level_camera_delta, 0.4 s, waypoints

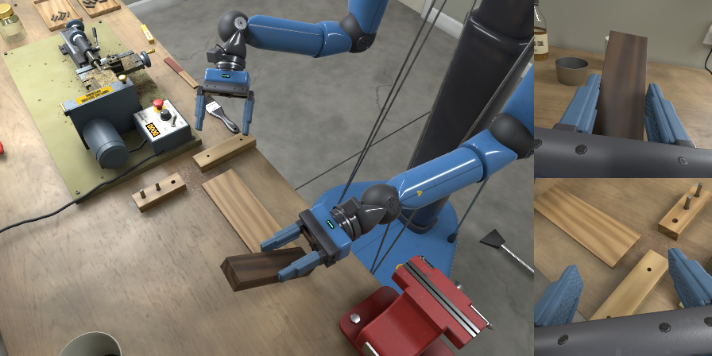R -100 661 657, -12 58 -81, -99 0 14, 94. L 14 644 326, -87 2 -50, -50 0 87, 49. Camera 754, 0 79 61, 100 0 0

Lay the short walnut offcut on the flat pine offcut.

R500500500 L474499559495553516490
